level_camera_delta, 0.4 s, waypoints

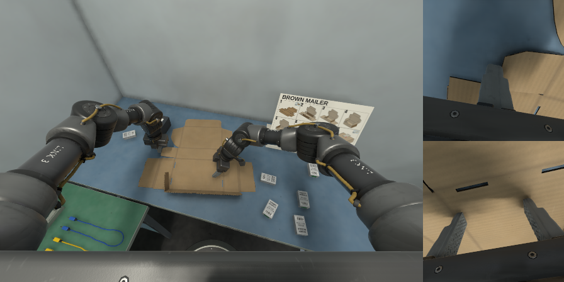R 18 734 401, -38 93 2, -4 0 -100, 79. L -283 721 501, -7 100 1, 100 7 -5, 0. Base. Head 0 52. Camera 751, 0 79 62, 100 0 0

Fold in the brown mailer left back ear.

R501511497500499499501 L537457500498500469500 B500500501
